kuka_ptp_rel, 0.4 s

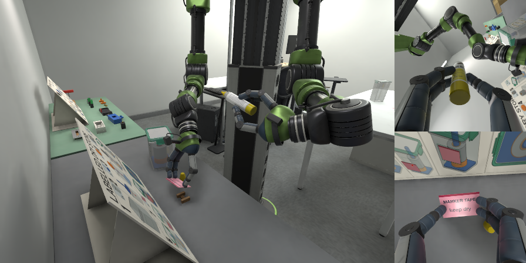R joints -23 2 84 29 -40 111, 557 -14 67, 41 -4 -91, -34 -93 -11, 55, tips 0 -35 146, 12 37 147, -12 37 147. L joints 19 13 78 -109 105 45, 479 145 310, -37 -91 21, 54 -39 -75, 16, tips 0 17 144, 12 -17 146, -12 -15 145. Torso joints 759. Base. Camera 989 316 457, -79 -48 -39, -51 86 -1

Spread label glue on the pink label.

R: PTP_REL {A1 -3.07, A2 -7.59, A3 1.47, A4 4.78, A5 19.77, A6 -14.14}
R: GRIP(39.7)
L: PTP_REL {A1 -0.01, A2 0.04, A3 -0.07, A4 -0.01, A5 -0.01, A6 -0.02}
L: GRIP(1.0)
